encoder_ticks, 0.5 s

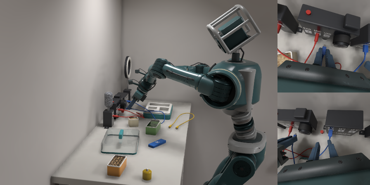R joints 79 38 -77 79 -103 58 6, 646 -164 100, 48 33 -81, 56 -83 -1, 26. L joints 103 -6 -124 64 -98 61 92, 618 -25 71, 54 14 -83, 25 -97 0, 12. Torso joints 404. Base. Camera -260 1767 666, 40 -88 -25, -91 -42 2
2944,2485,1167,2942,880,2707,2112,26,3221,1976,637,2775,932,2745,3090,12,404,0,0,2048

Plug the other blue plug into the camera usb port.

2932,2488,1213,2899,1045,2760,1789,26,3210,1972,634,2758,929,2740,3083,0,404,0,0,2048
